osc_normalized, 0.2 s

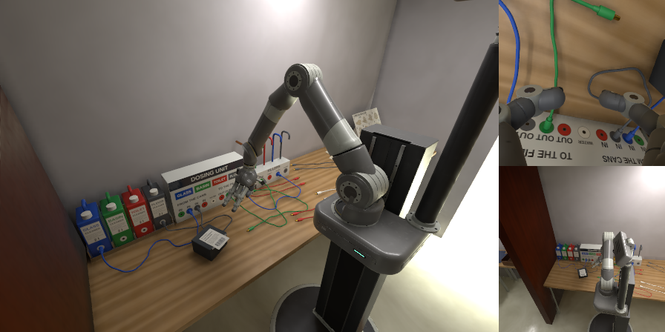R 163 -509 134, 15 -6 -99, 93 33 13, 38, tips 0 -31 158, 30 125 156, 0 30 160, -30 123 159. Base. Camera 682 270 841, -51 -71 -48, -81 59 -1

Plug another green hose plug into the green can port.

[0.010, 0.124, -0.040, -0.008, 0.027, 0.415, 0.49, 0.000, 0.000, 0.000, 0.000, 0.000, 0.000, 0.000, 0.000, 0.000, 0.000, 0.000, 0.000, 0.000, 0.000, 0.000]
